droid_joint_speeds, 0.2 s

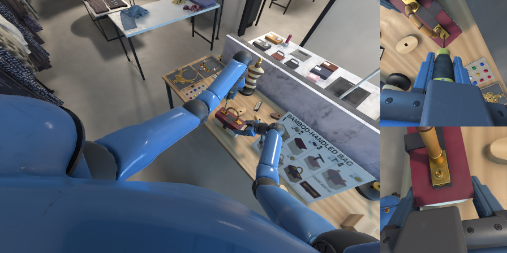R joints 8 19 71 43 -77 -77, 613 -146 943, 31 62 -72, 90 -45 0, 83. L joints -22 57 48 0 -104 -150, 675 -21 1126, 0 0 -100, -14 99 0, 30. Torso joints 810. Base. Head 18 60. Camera 93 21 1719, 47 15 -87, 31 -95 0

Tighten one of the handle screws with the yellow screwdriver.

[0.00, -0.01, 0.02, 0.00, 0.00, 0.01, 0.17, 0.00, 0.02, 0.09, -0.02, -0.09, 0.17, 1.00, 0.000, 0.000, 0.000, 0.00, 0.00, 0.00]
